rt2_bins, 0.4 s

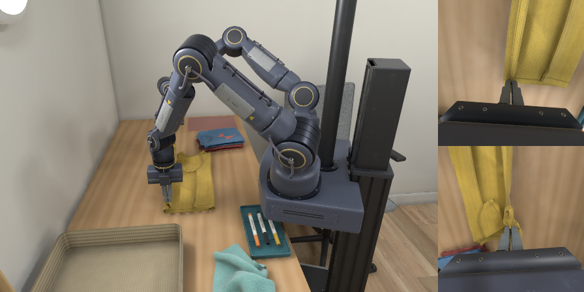R 568 -109 911, 0 0 -100, 94 35 0, 3. L 468 174 835, 0 0 -100, -94 -35 1, 3. Base. Camera 46 1000 1473, 25 -86 -44, -96 -27 -2

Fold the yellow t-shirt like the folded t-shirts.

0 101 117 117 128 128 128 253 118 124 125 128 128 128 255 128 128 128
